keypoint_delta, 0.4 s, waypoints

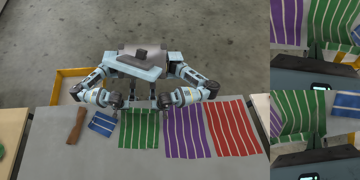R -123 1004 345, 16 99 -1, -99 16 7, 2. L 103 1005 337, -14 99 1, -99 -14 4, 2. Base. Camera 2000, -4 89 45, 100 5 0

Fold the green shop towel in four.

R500514468486502504495500503 L491513472513503495505500495 B500500500
